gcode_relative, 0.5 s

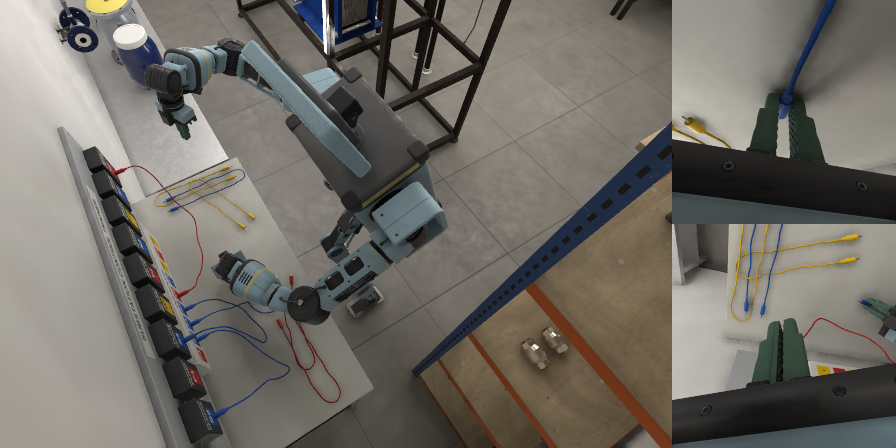R 430 -396 1141, 7 4 -100, -43 90 1, 2. L 501 -101 796, 2 -51 -86, 100 5 -1, 12. Base. Camera 452 580 2128, -24 -41 -88, -86 51 -1

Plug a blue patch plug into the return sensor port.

T1 G91 G1 X0.0 Y0.0 Z0.0 A0.0 B0.0 C0.0 S6.1
T2 G91 G1 X-57.5 Y-0.1 Z42.4 A0.0 B0.0 C0.0 S0.0
